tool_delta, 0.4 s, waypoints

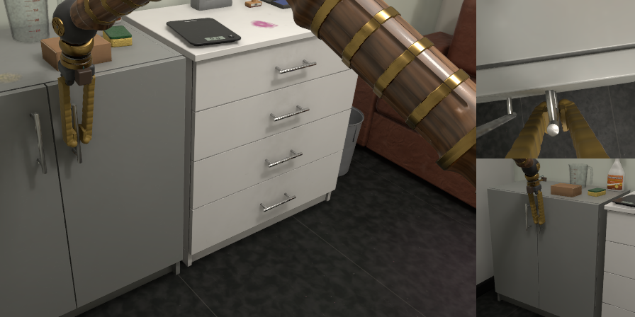R -364 675 1163, -12 98 16, 79 0 62, 11. Camera 1392, 3 52 85, 100 -7 0

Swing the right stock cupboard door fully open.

R488502497501500496489
